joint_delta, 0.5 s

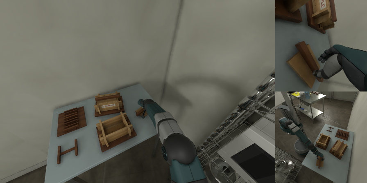R joints -74 63 57 13 -43, 282 757 917, 47 15 -87, -30 95 0, 38, tips 15 20 124, 21 73 126, 4 73 125. Torso joints 649. Base. Head 65 41. Camera -24 249 1609, 32 68 -66, 90 -43 0

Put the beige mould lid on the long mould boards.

R500526496477500501t500500500i500500500m500500500 B500500500
